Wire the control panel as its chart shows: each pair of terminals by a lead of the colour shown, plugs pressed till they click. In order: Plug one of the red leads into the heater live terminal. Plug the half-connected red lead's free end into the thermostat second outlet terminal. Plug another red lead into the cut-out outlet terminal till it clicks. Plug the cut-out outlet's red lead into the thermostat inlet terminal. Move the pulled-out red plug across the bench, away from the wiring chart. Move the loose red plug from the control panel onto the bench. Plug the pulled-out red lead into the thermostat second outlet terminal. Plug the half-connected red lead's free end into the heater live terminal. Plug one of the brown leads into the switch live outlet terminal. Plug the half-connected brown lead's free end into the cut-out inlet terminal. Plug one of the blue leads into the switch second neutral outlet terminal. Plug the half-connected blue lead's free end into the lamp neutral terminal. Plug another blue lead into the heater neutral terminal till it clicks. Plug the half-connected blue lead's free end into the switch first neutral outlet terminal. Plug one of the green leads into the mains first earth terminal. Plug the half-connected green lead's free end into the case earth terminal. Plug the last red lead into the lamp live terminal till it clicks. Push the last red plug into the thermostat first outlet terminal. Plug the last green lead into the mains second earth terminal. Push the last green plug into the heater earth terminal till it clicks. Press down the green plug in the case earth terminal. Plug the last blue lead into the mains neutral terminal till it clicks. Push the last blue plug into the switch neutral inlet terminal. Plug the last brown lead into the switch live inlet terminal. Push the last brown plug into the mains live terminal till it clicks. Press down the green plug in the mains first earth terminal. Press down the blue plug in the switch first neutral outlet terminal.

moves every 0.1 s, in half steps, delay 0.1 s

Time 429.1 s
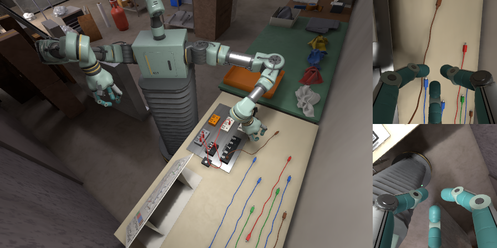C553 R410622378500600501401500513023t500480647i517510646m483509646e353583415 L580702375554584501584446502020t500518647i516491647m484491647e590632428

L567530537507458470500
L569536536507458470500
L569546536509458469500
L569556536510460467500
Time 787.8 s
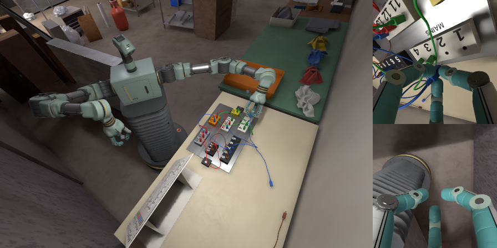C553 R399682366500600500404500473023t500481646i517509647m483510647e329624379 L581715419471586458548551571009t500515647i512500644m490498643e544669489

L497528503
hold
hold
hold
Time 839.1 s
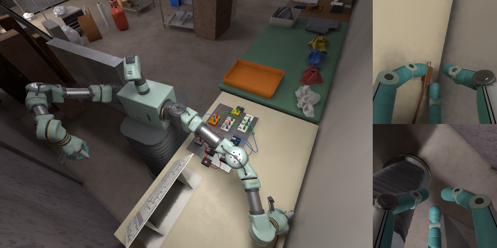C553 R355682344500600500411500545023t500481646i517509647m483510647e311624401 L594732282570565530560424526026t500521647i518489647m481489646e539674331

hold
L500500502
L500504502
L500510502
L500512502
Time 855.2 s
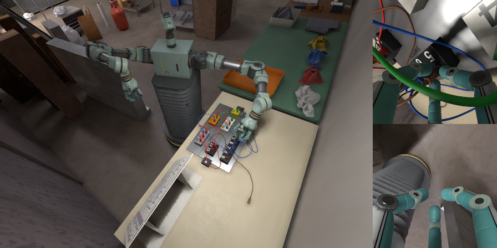C553 R402682442500600500404500527023t500481646i517509647m483510647e349624490 L558723384458584465563555556017t500518646i516495646m488493644e591673474

L491474495532500459500t500502500i501497500m497499501e450480419
L491476495534500460500i501496501m496498502e445476418
L491478495532500459500m496498502e442470419
L491478495532500459500
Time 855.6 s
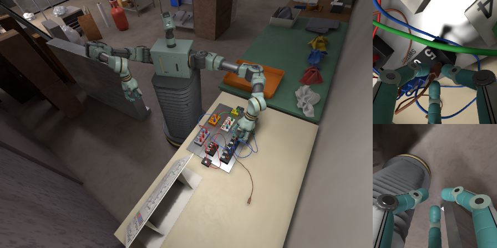C553 R402682442500600500404500527023t500481646i517509647m483510647e349624490 L557720384477596482572529563022t500520646i517492646m485491645e584669462

L491478495530500461500t500501500i501498500m498499501
L492482498523500471500
hold
Lm499500500
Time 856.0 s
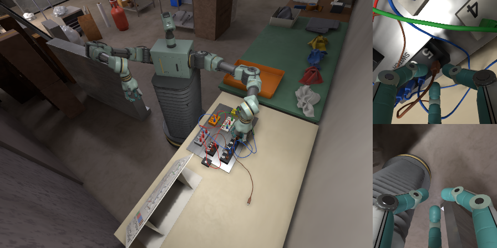C553 R402682442500600500404500527023t500481646i517509647m483510647e349624490 L557717383496600497575505566025t500521646i518490646m483490646e577665453

L499496504
hold
hold
hold
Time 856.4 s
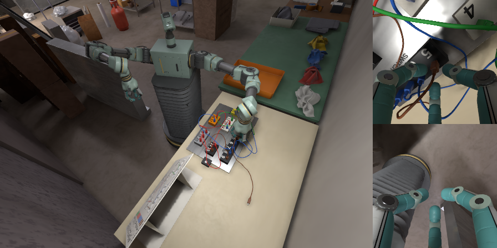C553 R402682443500600500404500527023t500481646i517509647m483510647e349624490 L557717383497600498575503566026t500521646i518489646m482490646e576665453

hold
L497496503
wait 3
L498498506t500492500i493504500m507504500
L498500508t500498499i496502498m504502498
L500500508t500489495i485509492m515509492
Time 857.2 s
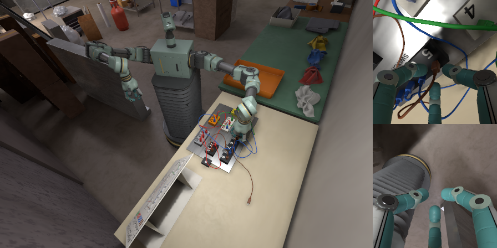C553 R402682443500600500404500527023t500481646i517509647m483510647e349624490 L557717383497600498575503566024t500520646i517490647m483490647e576665453

Lt500496500i496502500m504502500
Lt500499502i500500503m500500503
Lt500501503i502498504m495497504
Lt500499500i498501500m502501500
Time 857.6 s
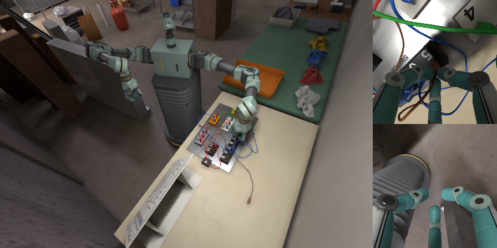C553 R402682443500600500404500527023t500481646i517509647m483510647e349624490 L557717384497600498575503566010t500514646i511494646m489494646e577665453

L501498502t500487494i484509490m516509490
Lt500498500i499501500m502501500
L501498502t500495498i493504496m507504496
Lt500490494i486508491m513507491
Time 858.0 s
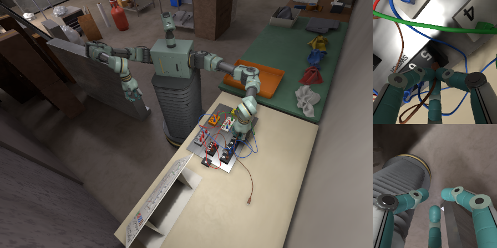C553 R402682442500600500404500527023t500481646i517509647m483510647e349624490 L557718384497600498575503566002t500510645i507496645m492496645e577665453

Lt500489494i486508491m514508491
Lt500491496i488507493m511506493
hold
hold
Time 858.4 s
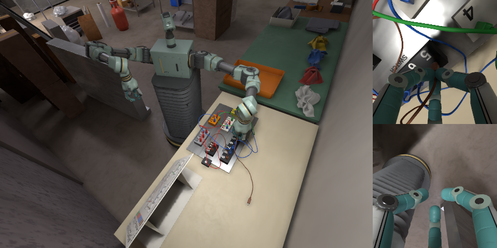C553 R402682443500600500404500527023t500481646i517509647m483510647e349624490 L557717384497600498575503566001t500509645i507496645m493496645e577665453

L498498501t500492496i490506494m510506494
L496500501t500493497i491506495m509505495
L496502501t500494497i492505495m508505495
L495508503t500495497i492505496m507504496
L497514503t500495498i493504497
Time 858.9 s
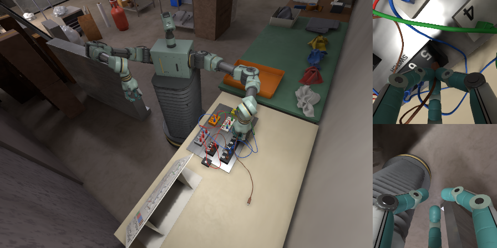C553 R402682443500600500404500527023t500481646i517509647m483510647e349624490 L557717384497600498575503566001t500509645i507496645m493496645e577665453

L499522504t500496498i494504497m506503497
L501530502t500495498m506504497
L501534502
L501530502
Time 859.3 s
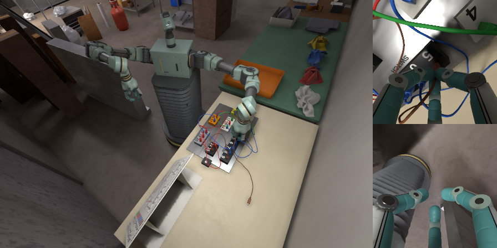C553 R402682443500600500404500527023t500481646i517509647m483510647e350624490 L556719384497600497575504566001t500509645i507496645m493496645e577666453

hold
L501516504t500494497i493505496m508504496
L501506502t500493497i492505496m509504496
L501500502t500492496i491506495m510505495
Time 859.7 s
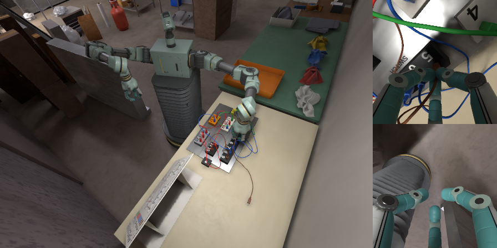C553 R402682443500600500404500527023t500481646i517509647m483510647e350624490 L556719384497600497575504566001t500510645i506496644m492496644e577666453

L501496502t500491495i490506494m511506494
Lt500491496
Lm511505494
L499498504
